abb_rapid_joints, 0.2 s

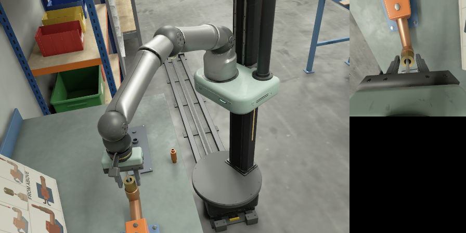R joints -16 61 17 47 -16 74 -27, 690 268 997, 0 0 -100, 82 -57 0, 44. Torso joints 583. Base. Camera 909 881 1731, -44 -65 -62, -78 62 -10
MoveAbsJ [-15.7,61.0,17.3,47.0,-15.8,73.9,-26.6], vmax, fine, tool0;
g_MoveTo 44.0;
Set_torso [583.1];
Set_base [0.0,0.0,0.0];

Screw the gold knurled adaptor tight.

! wait
